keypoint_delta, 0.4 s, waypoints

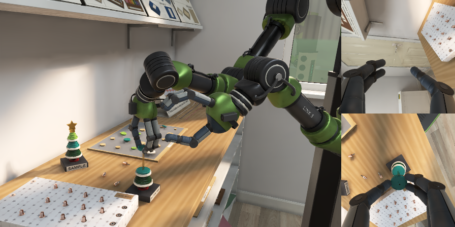R -68 310 770, 0 100 0, 67 0 -75, 27, tips 0 -23 145, 12 22 146, -12 22 146. L 6 173 569, -96 13 -26, 13 99 3, 53, tips 0 35 145, 12 -35 146, -12 -35 146. Base. Camera 1265, 1 26 96, 100 -4 0

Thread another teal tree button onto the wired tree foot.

R500512500510500489490500511t500514495i500487495m500487495 L500500500501504500499496500t500500500i500500500m500500500 B500500500
